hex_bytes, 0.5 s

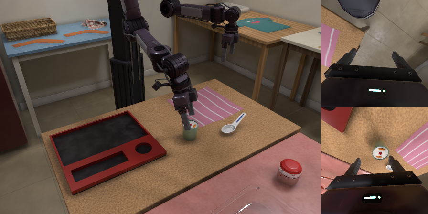R 96 544 772, 25 97 -6, 24 0 97, 84. L 343 519 1311, 0 100 0, 53 0 85, 110. Base. Camera 642, -1 54 84, 100 1 0

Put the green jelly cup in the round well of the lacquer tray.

85B8F4AD38008008003C87FE803802800800800000800800800
